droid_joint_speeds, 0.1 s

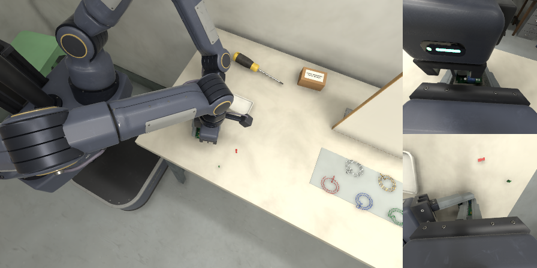R joints -30 70 20 56 144 -74 38, 506 151 20, 0 -2 -100, 31 -95 2, 8. L joints 22 40 1 105 58 50 39, 489 150 15, 26 -83 -49, -95 -30 0, 59. Torso joints 420. Camera 612 -83 649, -19 33 -92, 88 47 -2

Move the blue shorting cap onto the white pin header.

[-0.01, 0.00, 0.00, -0.01, 0.00, -0.01, 0.00, 0.92, 0.00, 0.00, 0.00, 0.00, 0.00, 0.00, 0.00, 0.56, 0.000]
